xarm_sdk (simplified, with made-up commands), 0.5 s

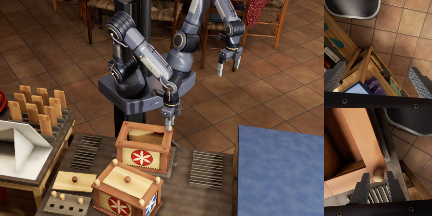R 393 -185 181, 0 0 -100, -45 89 0, 28. L 332 240 282, 0 0 -100, 0 100 0, 110. Base. Camera 1396 -1118 1350, -59 52 -62, 63 77 4
right.set_servo_cartesian([393.0, -184.5, 180.8, 179.8, 0.1, -153.3])
right.set_gripper_position(217)
left.set_servo_cartesian([332.2, 240.1, 281.7, -179.8, -0.2, -180.0])
left.set_gripper_position(850)
base.move(0.0, 0.0, 0.0)

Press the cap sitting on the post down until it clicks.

right.set_servo_cartesian([392.6, -184.1, 190.8, 179.8, 0.0, -153.4])
right.set_gripper_position(0)
left.set_servo_cartesian([332.0, 240.2, 281.7, -179.8, -0.1, -180.0])
